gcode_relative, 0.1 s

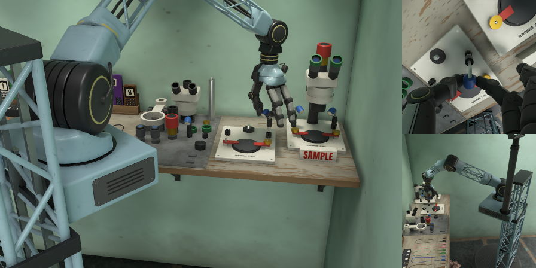R 846 144 121, -3 0 -100, -6 -100 1, 18, tips 0 -22 175, 30 95 176, 0 20 177, -30 95 176. Base. Camera -305 -753 717, 62 66 -43, 73 -69 -1

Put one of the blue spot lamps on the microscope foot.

G91 G1 X-0.2 Y0.1 Z-1.7 A-0.5 B-0.2 C0.0 S3.5
